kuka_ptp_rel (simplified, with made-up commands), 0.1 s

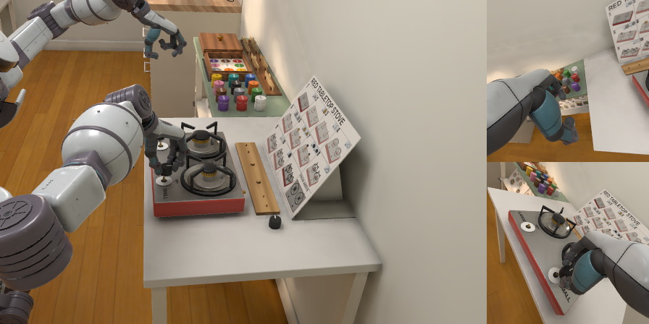R joints 145 56 -93 131 -100 66 -134, 620 -96 124, 0 -1 -100, 83 55 0, 24, tips 22 35 153, 34 80 154, 9 80 154. L joints 150 77 -83 120 76 -95 59, 643 415 242, 1 0 -100, -94 -34 -1, 30, tips 24 -23 134, 24 -93 136, 9 -54 92. Torso joints 267. Base. Camera 576 -1195 843, 19 82 -53, 98 -18 8

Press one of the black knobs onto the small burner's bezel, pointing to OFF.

R: PTP_REL {A1 -0.14, A2 -0.17, A3 -0.08, A4 -0.14, A5 -0.18, A6 -0.08, A7 0.05}
R: GRIP(9.3)
L: PTP_REL {A1 -0.04, A2 -0.01, A3 -0.03, A4 -0.06, A5 -0.02, A6 0.06, A7 -0.04}
